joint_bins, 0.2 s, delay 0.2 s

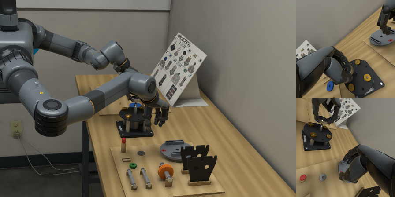R joints 30 74 -30 118 77 -58 4, 566 -235 994, 0 1 -100, 76 64 1, 40, tips 16 18 123, 26 75 125, 6 75 125, -13 40 67. L joints 58 34 -59 117 32 -98 79, 543 -17 1015, 1 0 -100, -100 -1 -1, 34, tips 16 -18 124, 25 -68 125, 6 -69 124, -13 -42 57. Torso joints 672. Base. Camera 171 -1664 1723, 23 89 -39, 97 -22 6

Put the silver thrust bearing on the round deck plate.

128 128 128 128 128 128 128 106 128 128 128 128 128 128 128 128 128 128 128 128 127 128 126 127 126 129 128 51 128 128 128 128 128 128 128 128 128 128 128 128 128 128 128 128
